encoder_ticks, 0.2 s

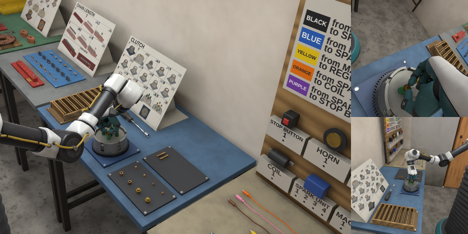R joints 40 23 70 54 -108 -80, 523 -322 954, 0 -6 -100, 12 99 -6, 1, tips 18 34 106, 19 57 107, 6 43 73, -10 40 65, -21 39 58. Torso joints 432. Base. Camera -544 -845 1852, 80 20 -57, 28 -96 7
2505,2305,2841,2658,820,1143,1,18,34,106,19,57,107,6,43,73,-10,40,65,-21,39,58,432,0,0,2048

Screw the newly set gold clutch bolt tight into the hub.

2459,2323,2910,2669,874,1271,0,19,44,101,20,49,102,6,43,70,-10,40,62,-21,39,56,432,0,0,2048
